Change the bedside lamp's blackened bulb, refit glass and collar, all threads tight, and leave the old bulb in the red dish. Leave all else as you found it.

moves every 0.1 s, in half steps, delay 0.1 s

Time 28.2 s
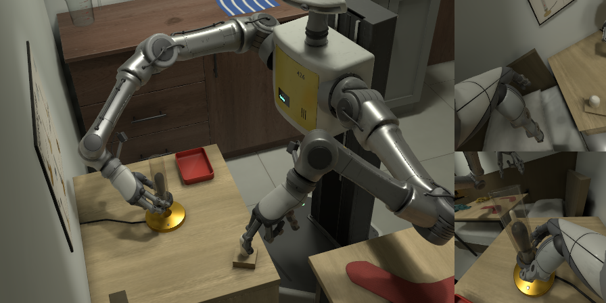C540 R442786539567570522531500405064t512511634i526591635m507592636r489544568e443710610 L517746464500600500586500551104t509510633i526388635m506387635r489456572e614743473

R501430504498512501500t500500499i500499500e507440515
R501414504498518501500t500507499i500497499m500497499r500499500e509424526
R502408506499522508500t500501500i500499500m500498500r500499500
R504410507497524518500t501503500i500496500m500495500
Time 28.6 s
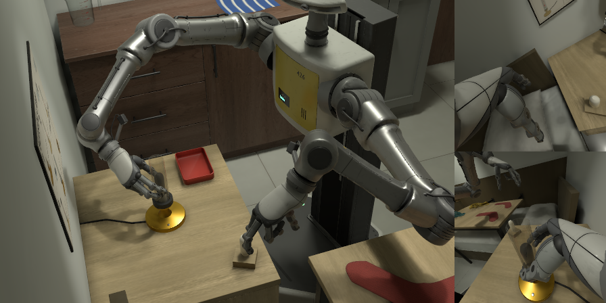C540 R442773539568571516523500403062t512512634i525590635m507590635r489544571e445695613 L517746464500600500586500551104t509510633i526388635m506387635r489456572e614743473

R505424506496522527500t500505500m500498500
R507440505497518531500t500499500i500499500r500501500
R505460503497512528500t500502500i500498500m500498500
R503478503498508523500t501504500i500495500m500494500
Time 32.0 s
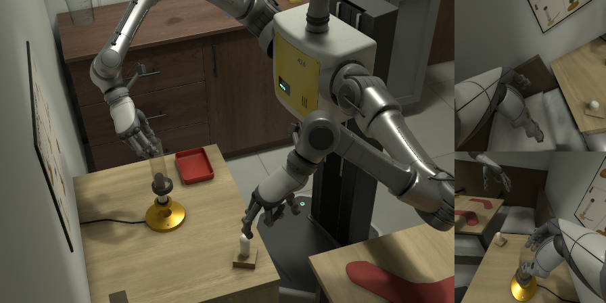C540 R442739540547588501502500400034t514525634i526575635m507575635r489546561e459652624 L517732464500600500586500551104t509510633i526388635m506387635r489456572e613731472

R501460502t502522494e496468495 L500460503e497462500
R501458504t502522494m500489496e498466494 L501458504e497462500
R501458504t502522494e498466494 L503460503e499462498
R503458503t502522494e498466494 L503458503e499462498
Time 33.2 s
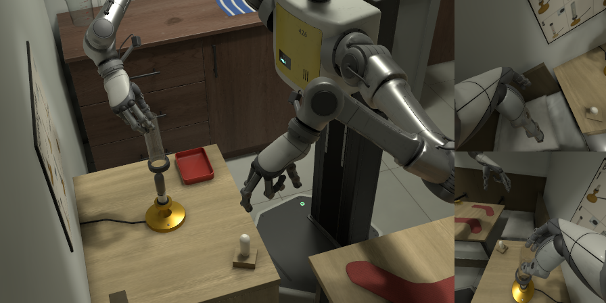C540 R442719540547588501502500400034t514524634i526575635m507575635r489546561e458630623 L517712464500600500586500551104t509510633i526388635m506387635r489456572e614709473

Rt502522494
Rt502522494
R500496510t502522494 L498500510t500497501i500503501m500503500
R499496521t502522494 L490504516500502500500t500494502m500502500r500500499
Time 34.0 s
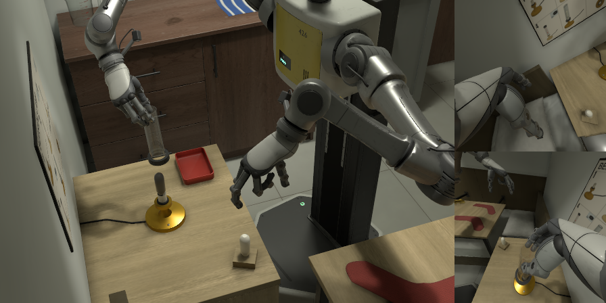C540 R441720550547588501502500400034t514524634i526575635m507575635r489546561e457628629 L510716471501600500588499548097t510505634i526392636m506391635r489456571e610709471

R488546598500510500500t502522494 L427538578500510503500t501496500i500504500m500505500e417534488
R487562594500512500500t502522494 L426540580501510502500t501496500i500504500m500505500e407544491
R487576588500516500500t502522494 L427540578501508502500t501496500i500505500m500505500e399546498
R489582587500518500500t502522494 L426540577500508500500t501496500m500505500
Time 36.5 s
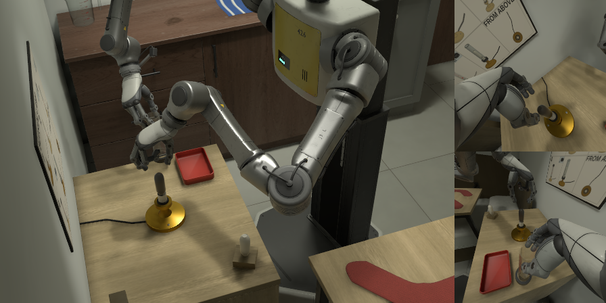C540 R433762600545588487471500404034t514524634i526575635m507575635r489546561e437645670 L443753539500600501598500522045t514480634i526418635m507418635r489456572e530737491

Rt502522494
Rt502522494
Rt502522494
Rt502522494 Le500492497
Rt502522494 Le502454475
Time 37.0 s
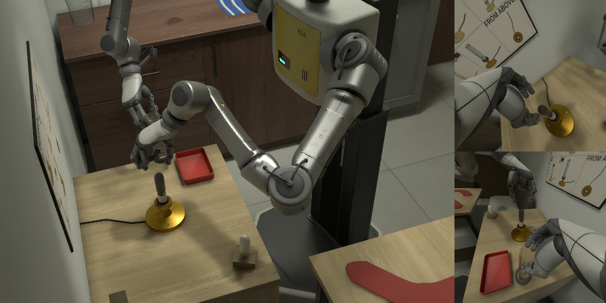C540 R433762599545588487471500404034t514524634i526575635m507575635r489546561e437645669 L443753539500600501598500522045t514480634i526418635m507418635r489456572e531737491

Rt502522494 L501498502e503414456
Rt502522494 L503498500e501392455
Rt502522494 Le501386463
Rt502522494 Le500384472
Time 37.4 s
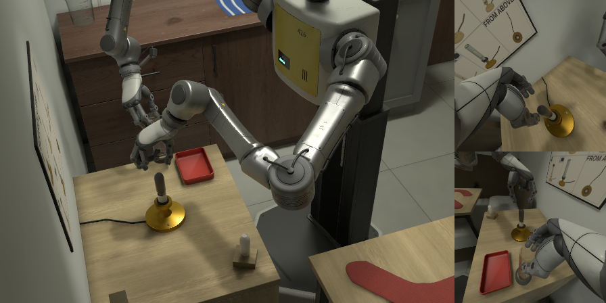C540 R433762599545588487471500404034t514524634i526575635m507575635r489546561e437645669 L443753540500600500598500522045t514480634i526418635m507418635r489456572e531722484

Rt502522494 Le496382483
Rt502522494 Le494384492
Rt502522494 Le493390501
Rt502522494 Le490394510
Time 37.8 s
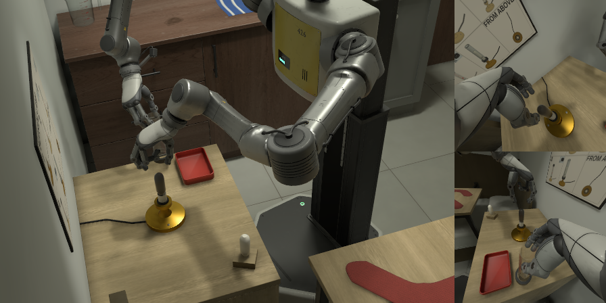C540 R433762599545588487471500404034t514524634i526575635m507575635r489546561e437645669 L443753540500600500598500522045t514480634i526418635m507418635r489456572e530696480

Rt503522494 Le487394521
Rt503522494 Le486400527
Rt503522494 L503496500e484404534
Rt503522494 Le482410541
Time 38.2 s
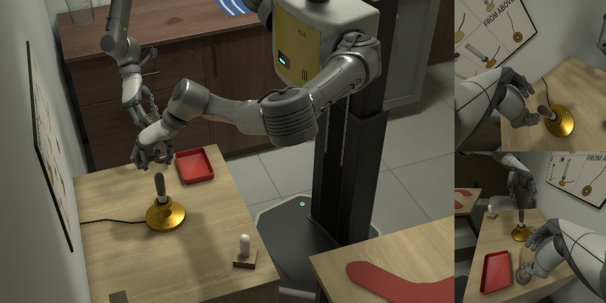C540 R433762599545588487471500404034t514524634i526575635m507575635r489546561e437645669 L443753539500600500598500522045t514480634i526418635m507418635r489456572e528674484

Rt503522494 L504498499e485430538
Rt503522494 Le491464523
Rt503522494
Rt503522494
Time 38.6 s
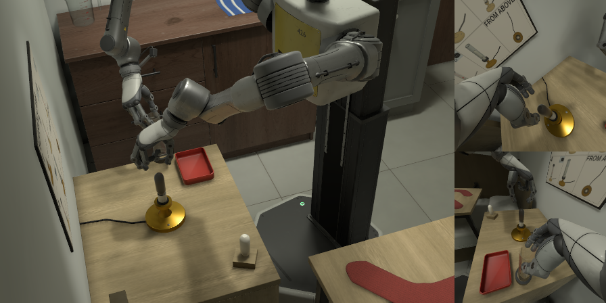C540 R433762599545588487471500404034t514525634i526575635m507575635r489546561e437645669 L443753539500600500598500521045t514480634i526418635m507418635r489456572e526659491

Rt503522494
Rt503522494
Rt503522494 L501502502500504500500t500499500i500502500m500501500
Rt503522494 L503516503500514500500t500496500m500502500r500500499
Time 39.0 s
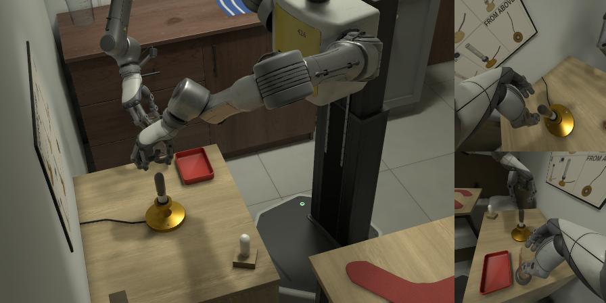C540 R433762599545588487471500404034t514525634i526575635m507575635r489546561e437645669 L443753539500600500598500522045t514480634i526418635m507418635r489456572e526659491

Rt503522494 L503532503498528501500t500500501i500500501m500500501r501500500
Rt503522494 L503548500498548501500t500498500i500501500m500501500
Rt503522494 L502558499500566500500t500501500i500501500
Rt503522494 L503558500500584500500i500501500e492518499
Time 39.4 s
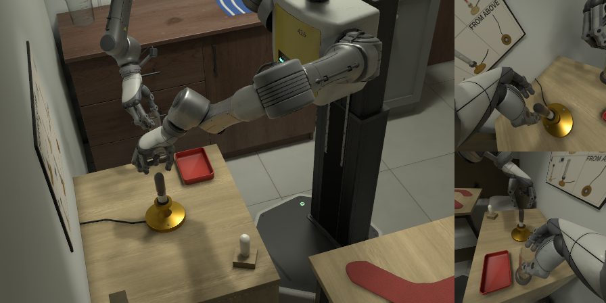C540 R433762599545588487471500404034t514525634i526575635m507575635r489546561e437645669 L443760540500600499600500500043t514479634i526419636m507419636r490456571e526664488

Rt503522494 L503550500501594502500t500498500i500503500m500502500
Rt503522494 L503534500503602500500t500496500i500502500r499500500
Rt503522494 L500516500503604500500t500500501m500500501
Rt503522494 L498500501501604502500t500499500i500501500m500501500e429492571
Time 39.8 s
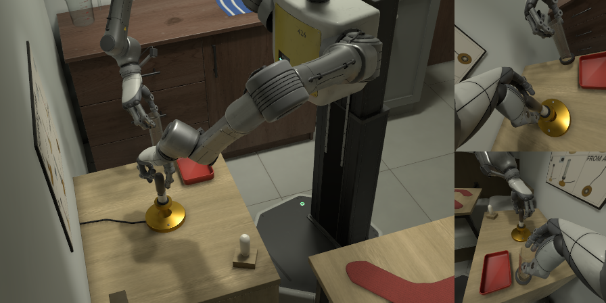C540 R434762599545588487471500404034t514525634i526575635m507575635r489546561e437645669 L443771540500600499578500437039t514477634i526422636m507421635r490456572e520663493

Rt503522494 L501494502501606502500e445538540
Rt503522494 L506498498500606497500e455570521
R503496497t503522494 L506500495499606498500m500501500e453594518
Rt503522494 L505500496499604498500e455602524
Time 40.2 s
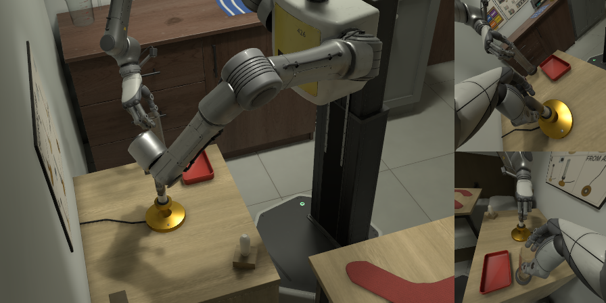C540 R433762599545588487471500404034t514525634i526575635m507575635r489546561e437645669 L442771541499600500510501400037t514476634i526423636m507422635r489456571e509668502

Rt503522494 L503500497499604498500e449598542
Rt503522494 L503498497499604498500
Rt503522494 L503498500499604498500
Rt503522494 L503496503499604498500
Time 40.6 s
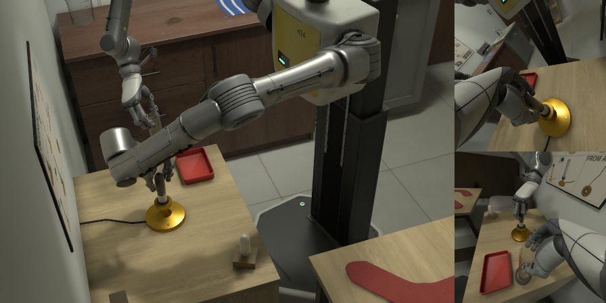C540 R433762599545588487471500404034t514525634i526575635m507575635r489546561e437645669 L443772539499600501437500423037t514476634i526423636m507423635r489456571e500684510

Rt503522494 L503496503499606498500
Rt503522494 L501496502497606500500
L503496500497600500500t500498500i500503500m500502500
L504496502497586500500t501495500i500505500m500505500
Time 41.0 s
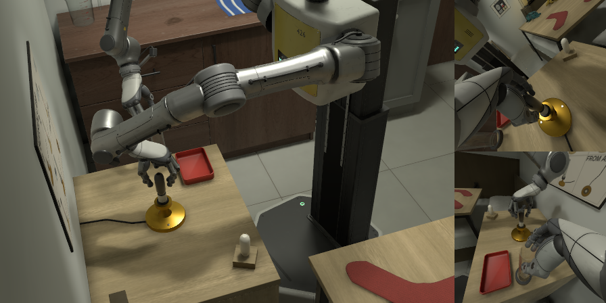C540 R433762599545588487471500404034t514525634i526575635m507575635r489546561e437645669 L443772540500600501400500490037t514476634i526423636m507423635r489456571e491685525

L503496500497568500500i500506500m500505500e492484528
L503496500500544500500t501496500i500506500m500505500
L503498500500522500500t501496500m500505500
hold
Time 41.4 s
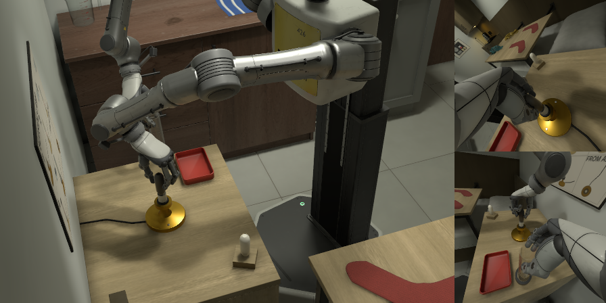C540 R433762599545588487471500404034t514525634i526575635m507575635r489546561e437645669 L443772540500600501408500540026t515471634i526429636m507428635r489456571e490680530

L503498500500502500500t500494499i499504499m500502499r500500499
Lt501487496i499507497m500505497r500500497
Lt501485495i499509497m500506497
L504498499498496501500t501488496i499508498m500505498r500500497
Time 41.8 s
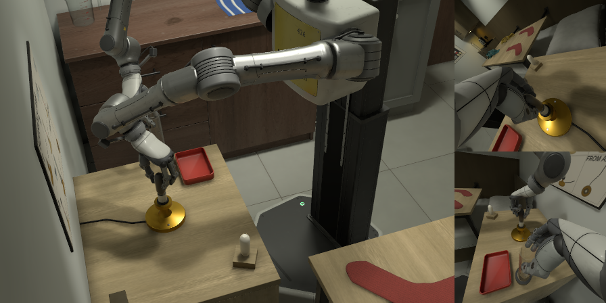C540 R433762599545588487471500404034t514525634i526575635m507575635r489546561e437645669 L443772540501600501410500544022t515469634i525430636m507431635r489456571e490679531

L503496497498486501500t501486496i499510498m500506498r500500497
L503496497500466500500t501485496r500500497
L503496497500432500500t501484496m499507498r500500497
L503496497501404502500t501485496m499506498r500499497
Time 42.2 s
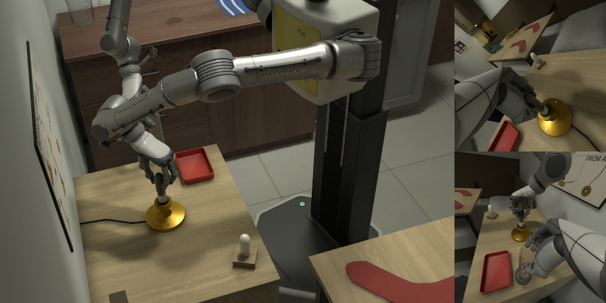C540 R433762599545588487471500404034t514525634i526575635m507575635r489546561e437645669 L443772540501600500405501532020t516468634i526432636m507432634r489456566e490681530

L503498497501392502500t501487497i498508498m499505499r500499497
L503498497500388500500t500489497i498507498m500504499r500499497
L504496499500388500500t500491498i498506498m500503499r500499497e538514427
L504498499501388502500t500493498m500502499
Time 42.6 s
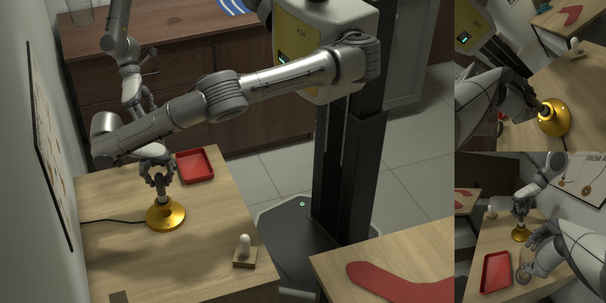C540 R433762599545588487471500404034t514525634i526575635m507575635r489546561e437645669 L442772540500600499409500458020t516468634i526431636m506432635r489455563e494689519

L504498499501388502500t500493498i499505498m500501499r500499499e561482413
L504496499501388502500t500493499
L504496499501388502500t500491498i499506499
L504496499503388503500t500489497i499507498m500503499
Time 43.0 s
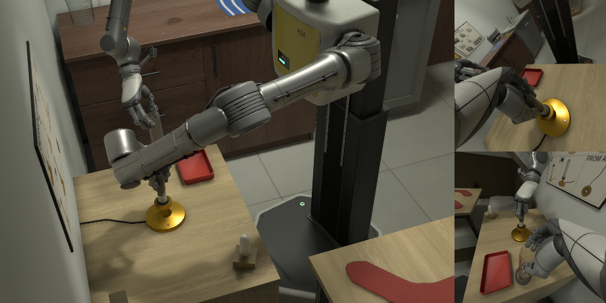C540 R433762599545588487471500404034t514525634i526575635m507575635r489546561e437645669 L442772539500600499461499408021t515469634i526431635m506432634r489454561e506684501

L506496501503388503500t500488497
L504496502501388502500t500489497
L504498502501388502500t500490497
L504496505501390502500t500490497
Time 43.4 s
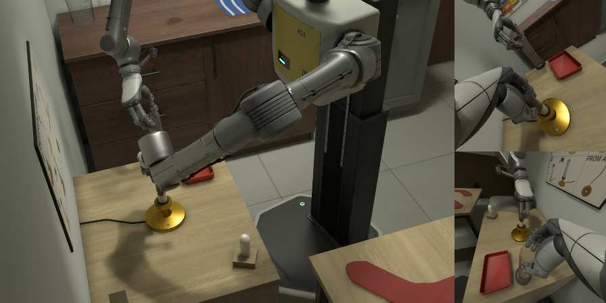C540 R433762599545588487471500404034t514525634i526575635m507575635r489546561e437645669 L443772539501600499551499414021t515469634i526431635m506432634r489454561e520675489

L502496506501390502500t500489497
L502496506501388502500t500488497e456422575
L501496504498388501500t500487497r500499499e452446576
L501496502496390501500t500486497m501502500e455484558
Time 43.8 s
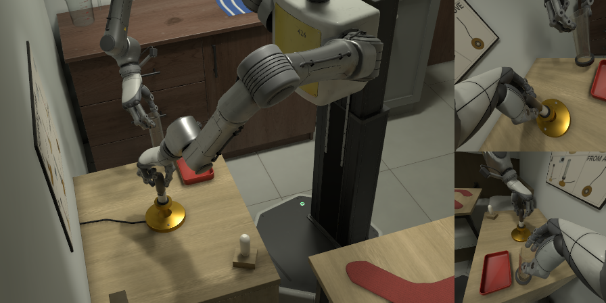C540 R434762599545588487471500404034t514525634i526575635m507575635r489546561e437645669 L442771539500600502598500480021t515470634i526433635m506433634r489454561e517658498

L503496500496388501500t500486497m501501500e458522534
L504498502496396498500t500491498i499503499m500501500e461544519
L505500503497416497500t500498500i500501500m499500500
L505500503497444500500t500501500i500499500
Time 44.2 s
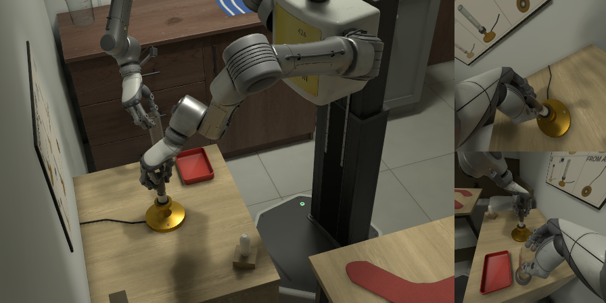C540 R434761599545588487471500404034t514525634i526575635m507575635r489546561e437645669 L442771539500600501582500557021t515470634i526433635m507432635r489453560e509660506

L504498502497476500500m500500499
L504498502497504500500t500501500i500499500m500499500
L504498502500530500500t500501500i500499500
L503498500500556500500t499504500i500496500m500496500e528504461
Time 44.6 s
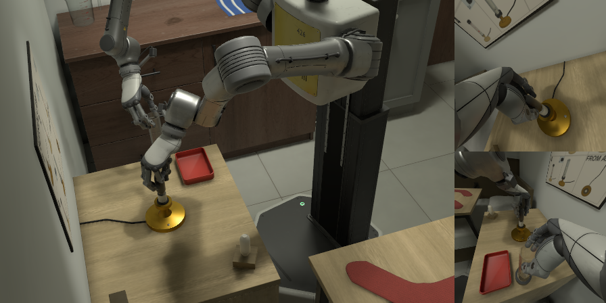C540 R433762599545588487471500404034t514525634i526575635m507575635r489546561e437645669 L443771539500600500568500574024t515472635i526431635m506431634r489453560e506661509

L503500500500582500500t499506500i500492500m500492500r500502504e551522430
L504500499501602502500t499504499m501491500r500503507
L505498496501610502500m501495500r500502508
L505496496503612500500r500501507
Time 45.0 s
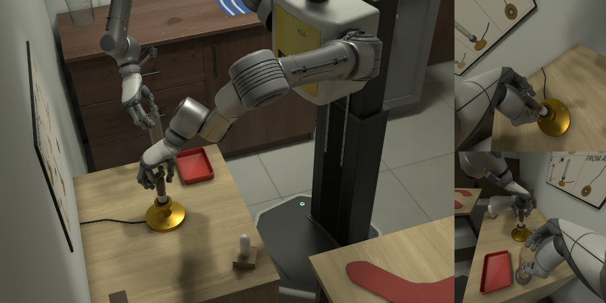C540 R433762599545588487471500404034t514525634i526575635m507575635r489546561e437645669 L442771540500600499597500525036t514476634i526424635m506424635r489455563e516664497

L503496500503612500500
L501496502504612502500r500501503
L503496500503612500500e479508515
L502496499503612500500
